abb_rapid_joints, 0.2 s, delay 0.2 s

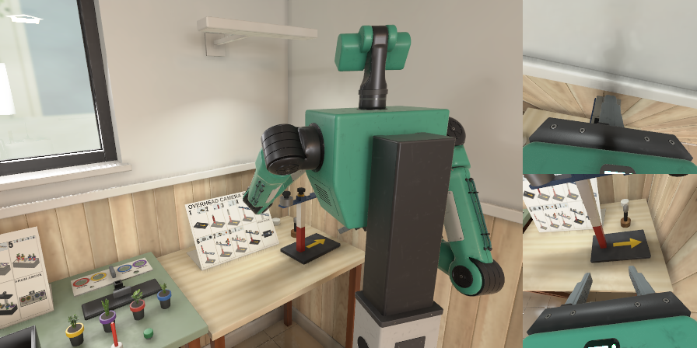R joints -36 -4 -9 138 16 -58 148, 358 -117 196, 66 39 -64, 51 -86 0, 69. L joints 50 2 -56 86 -132 61 -5, 630 -198 344, 32 -70 -63, -91 -41 -1, 0. Torso joints 804. Base. Camera -729 503 766, 94 -22 -26, -24 -97 -3
T_ROB_R: MoveAbsJ [-35.6,-3.9,-8.7,137.7,16.2,-58.3,148.2], vmax, fine, tool0;
T_ROB_R: g_MoveTo 69.2;
T_ROB_L: MoveAbsJ [50.1,2.5,-55.7,86.0,-132.4,60.7,-4.8], vmax, fine, tool0;
T_ROB_L: g_MoveTo 0.0;
Set_torso [804.1];
Set_base [0.0,0.0,0.0];

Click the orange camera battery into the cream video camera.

T_ROB_R: MoveAbsJ [-35.7,-3.9,-8.7,137.7,16.2,-58.3,148.2], vmax, fine, tool0;
T_ROB_L: MoveAbsJ [51.3,2.1,-56.1,85.5,-132.1,63.0,-4.2], vmax, fine, tool0;
T_ROB_L: g_MoveTo 30.0;
